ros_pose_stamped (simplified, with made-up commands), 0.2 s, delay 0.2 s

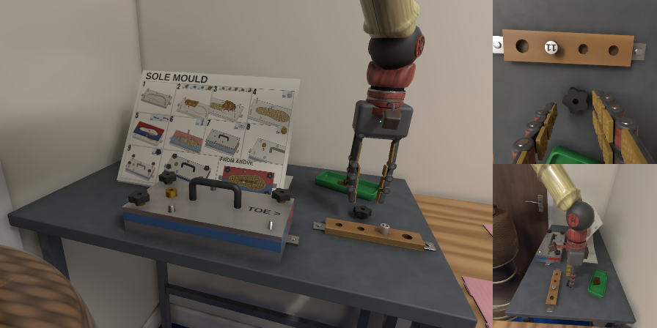R 615 -383 62, 0 0 -100, -2 100 0, 44. Camera 17 -252 320, 92 19 -35, 21 -98 3
pose: {position: {x: 0.6152, y: -0.3831, z: 0.0617}, orientation: {x: -0.009, y: 1.000, z: 0.002, w: 0.002}}
gripper: {position: 0.0438}

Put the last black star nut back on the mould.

pose: {position: {x: 0.6149, y: -0.3831, z: 0.0352}, orientation: {x: -0.011, y: 1.000, z: -0.002, w: 0.003}}
